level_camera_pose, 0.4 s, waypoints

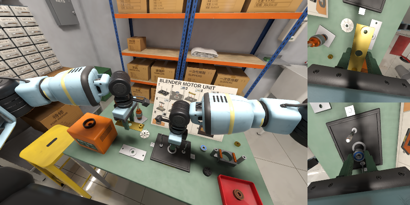R 95 469 251, 0 100 -1, 30 1 95, 30. L -114 383 306, 0 100 -1, -30 -1 -95, 40. Base. Head 12 40. Camera 1344, 0 64 77, 100 0 0
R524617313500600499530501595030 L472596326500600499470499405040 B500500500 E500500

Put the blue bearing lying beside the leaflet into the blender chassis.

R524619313500600500530500595000 L472596326500600499470499405000
